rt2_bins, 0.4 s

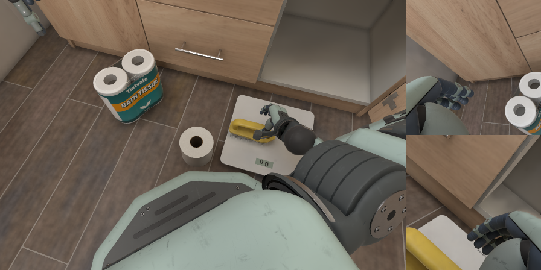R 315 -358 137, 29 13 -95, 76 -64 15, 52, tips 13 7 105, 18 71 106, 3 72 105, -10 72 102. L 524 52 523, -8 -16 -98, -100 3 7, 81, tips 13 10 103, 18 -89 104, 3 -89 105, -11 -90 102. Camera 105 -30 764, 37 -20 -91, -47 -88 0

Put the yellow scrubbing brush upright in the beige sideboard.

0 132 139 129 127 127 129 90 128 128 128 128 128 128 128 128 128 128 128 128 128 128 128 128 128 128 0 128 128 128 128 128 128 128 128 128 128 128 128
